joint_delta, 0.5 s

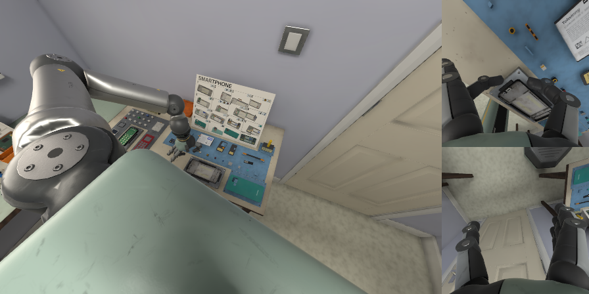R joints -2 132 14 120 -74 41 43, 396 -398 1214, 0 0 -100, 0 100 0, 126, tips 0 -75 145, 23 74 147, 0 74 147, -23 74 147. L joints 84 76 -119 121 -61 -19 -88, 339 386 829, -1 2 -100, 79 -62 -2, 37, tips 0 28 129, 23 -101 131, 0 -26 131, -23 -100 131. Torso joints 791. Base. Head 33 58. Camera 111 38 1503, 44 29 -85, 55 -84 0

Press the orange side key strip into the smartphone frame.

L522457479398515546091500t500500500i500498498m500500500r500497497 B500500500
